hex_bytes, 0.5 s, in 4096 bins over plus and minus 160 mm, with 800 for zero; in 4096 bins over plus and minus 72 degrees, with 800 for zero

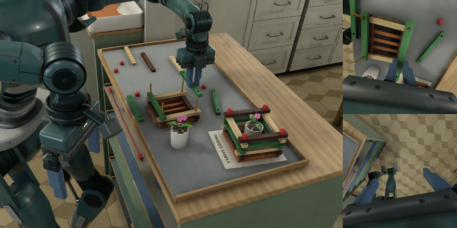R -144 490 467, 0 100 0, -32 0 -95, 110. L 102 642 1006, 0 100 0, 93 0 37, 15. Base. Camera 781, 3 61 79, 100 -5 0

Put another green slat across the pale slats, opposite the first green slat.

8008008008008008000008117FD889800800800FFF800800800
